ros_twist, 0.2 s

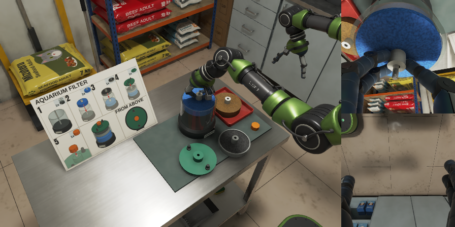R 606 -312 138, 0 0 -100, 100 0 0, 126, tips 0 -75 146, 12 74 147, -12 74 147. L 706 173 193, 26 -19 -95, 52 85 -3, 17, tips 0 17 146, 12 -19 147, -12 -15 146. Base. Camera 165 779 966, 51 -44 -74, -65 -76 0

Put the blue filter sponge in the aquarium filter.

right_twist: {linear: {x: 0.000, y: 0.000, z: 0.000}, angular: {x: 0.00, y: 0.00, z: 0.00}}
right_gripper: {position: 0.126}
right_thumb: {thumb_x: 0.000, thumb_y: 0.000, thumb_z: 0.000}
right_index: {index_x: 0.000, index_y: 0.000, index_z: 0.000}
right_middle: {middle_x: 0.000, middle_y: 0.000, middle_z: 0.000}
left_twist: {linear: {x: -0.001, y: -0.001, z: -0.160}, angular: {x: 0.00, y: 0.00, z: 0.00}}
left_gripper: {position: 0.002}
left_thumb: {thumb_x: 0.000, thumb_y: -0.005, thumb_z: 0.000}
left_index: {index_x: 0.000, index_y: 0.006, index_z: -0.001}
left_middle: {middle_x: 0.000, middle_y: 0.000, middle_z: 0.000}
cmd_vel: {linear: {x: 0.000, y: 0.000}, angular: {z: 0.00}}
